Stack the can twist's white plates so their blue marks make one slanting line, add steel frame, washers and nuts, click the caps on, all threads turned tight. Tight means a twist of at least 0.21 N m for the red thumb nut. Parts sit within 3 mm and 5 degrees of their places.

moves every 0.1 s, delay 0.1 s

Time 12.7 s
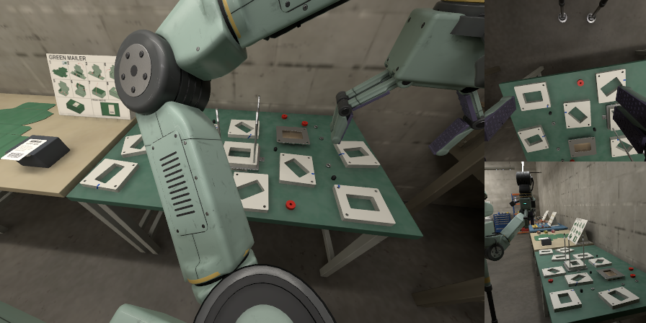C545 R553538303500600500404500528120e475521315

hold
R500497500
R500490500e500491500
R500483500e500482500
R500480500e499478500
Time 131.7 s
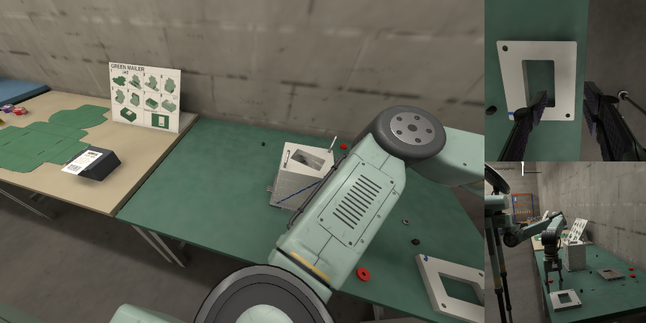C545 R640618262500600500472500404049e565544311

R499506500e501508503
R499514500e502517506
R499524500e504520505
R500530500
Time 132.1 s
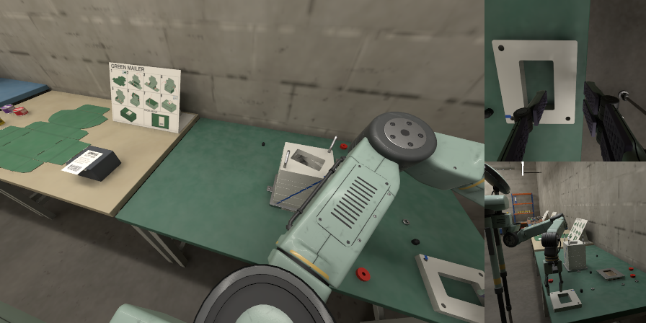C545 R640622262500600500471500404049e566548312

R499531500
R500525500500501500500
R500517501
R500510500
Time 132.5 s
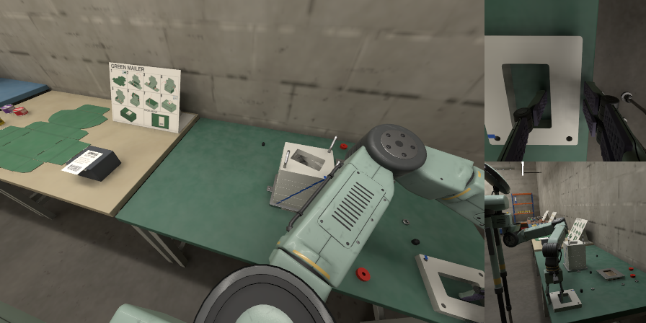C545 R640634262500600500471500404049e567555313

hold
R500501500
R500501500500500500460
R500501500500500500460
R500501500500500500460
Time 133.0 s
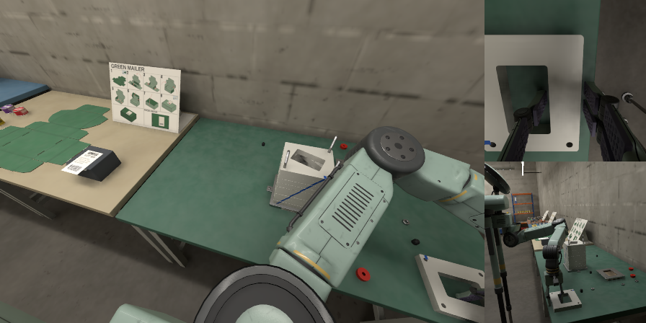C545 R640635262500600500471500404049e568556313

R500501501500500500460
R500501501500500500490
R500501501500500500490
R500501501500500500490
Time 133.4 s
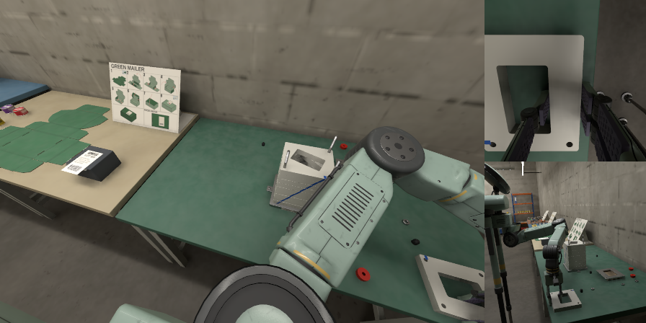C545 R640635262500600500471500404038e568556313

R500501500500500500490
hold
hold
R500497501
R500490501500499500500
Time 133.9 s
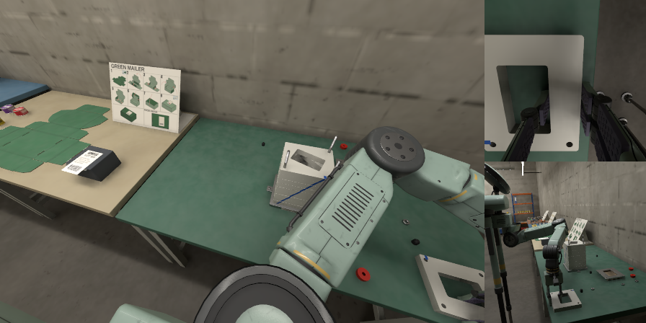C545 R640635262500600500471500404037e568556313

R498478502500497500500
R495466505501493499500
R488457514501484499500
R480453522500474500500e473478514
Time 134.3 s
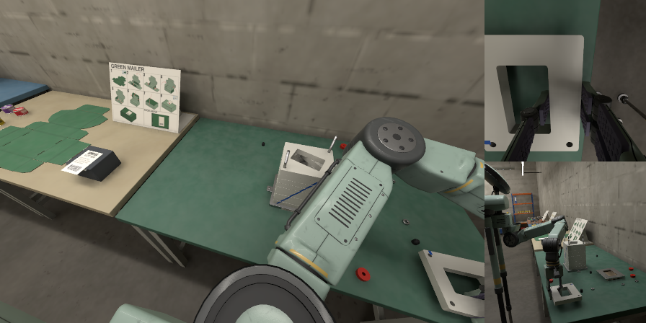C545 R638625263501600500478500402037e565552314

R475451528500467501500e468489520
R473451531500464501500e466494521
R473451532500463501500e466492518
R472450532500463500500e466490515
